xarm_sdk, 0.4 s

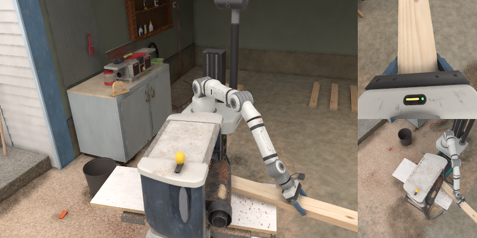R 522 674 775, 6 67 -74, 100 -8 0, 89. Camera 1772 660 1824, -80 -39 -45, -42 91 -5
arm.set_servo_cartesian([521.8, 673.8, 775.5, 179.9, -42.5, 85.4])
arm.set_gripper_position(688)

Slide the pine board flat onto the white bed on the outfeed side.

arm.set_servo_cartesian([531.5, 679.2, 782.9, 179.5, -42.8, 68.6])
arm.set_gripper_position(611)
